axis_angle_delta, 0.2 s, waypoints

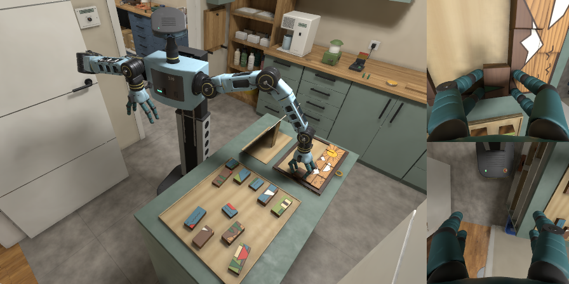R 348 29 1169, 0 0 -100, 0 100 0, 112, tips 19 -66 131, 19 66 131, -19 66 131, -19 -66 131. L 71 751 901, 5 17 -99, 25 95 17, 47, tips 18 32 131, 19 -32 131, -19 -32 131, -19 31 131. Base. Camera 983 715 1787, -67 -34 -66, -47 88 2

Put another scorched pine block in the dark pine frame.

right position: 0.0 0.0 0.0
left position: 0.1 0.3 0.0; rotation: 0.99 -0.16 0.02 0.1; gripper: 4.8; thumb: 0.0 0.0 0.0; index: 0.0 0.0 0.0; middle: 0.0 0.0 0.0
base: 0.0 0.0 0.0
